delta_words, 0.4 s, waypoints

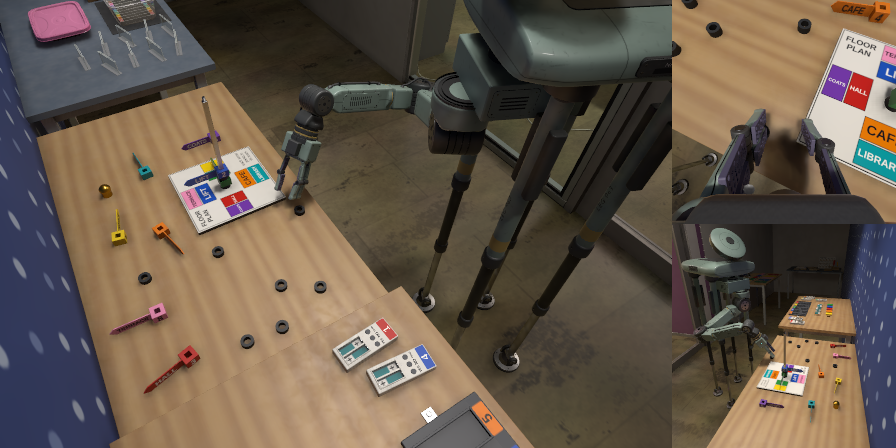R -129 876 881, -33 82 -47, -82 -1 57, 45. Base. Camera 944, 0 76 65, 100 0 0

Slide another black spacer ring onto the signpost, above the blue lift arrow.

R right 31 down 17 near 23 ccw 6
